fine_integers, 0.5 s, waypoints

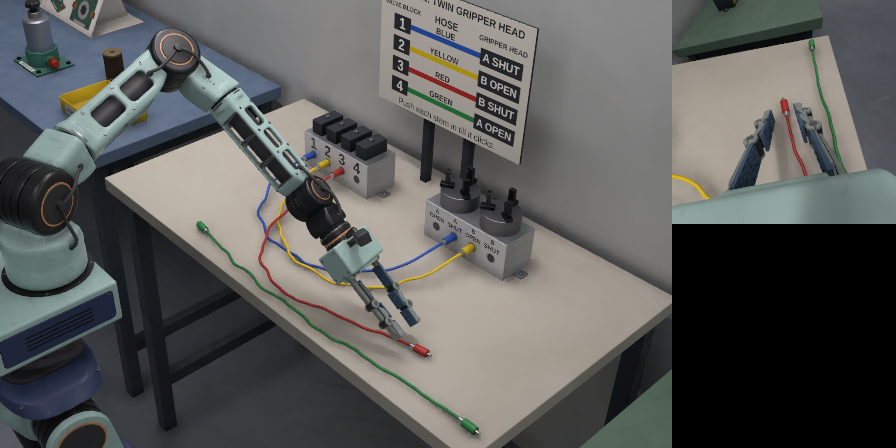R 520 -350 53, 14 -75 -64, -98 -19 1, 37. Base. Camera -407 -1231 1156, 54 62 -57, 75 -66 0
52031,-34996,5294,18852,-15519,8735,3651,0,0,0

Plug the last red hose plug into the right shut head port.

52551,-38086,2171,18862,-15514,8729,2751,1,-4,0
